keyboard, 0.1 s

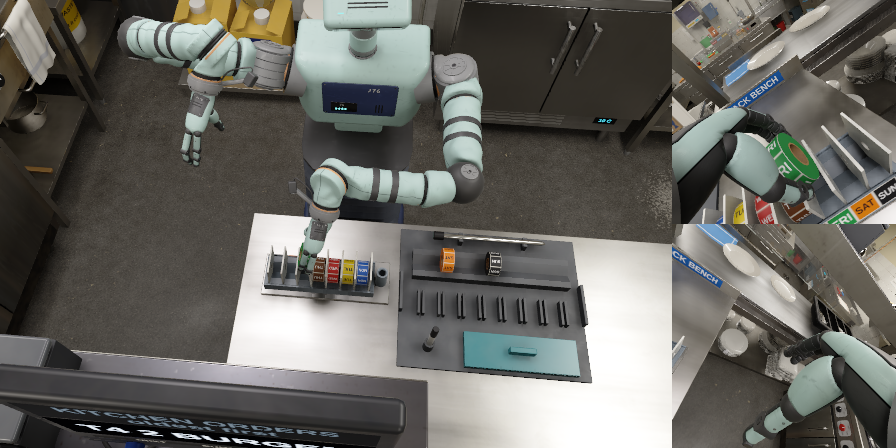R -258 887 697, 0 100 0, -45 0 -89, 81, tips 13 -10 103, 18 89 104, 3 90 105. L -66 1119 560, -24 97 2, 7 0 100, 52, tips 12 -6 104, 20 -70 105, 5 -71 105. Base. Camera 1249, 0 87 50, 100 0 0

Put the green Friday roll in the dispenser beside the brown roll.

L> d1 f1 s1 x15
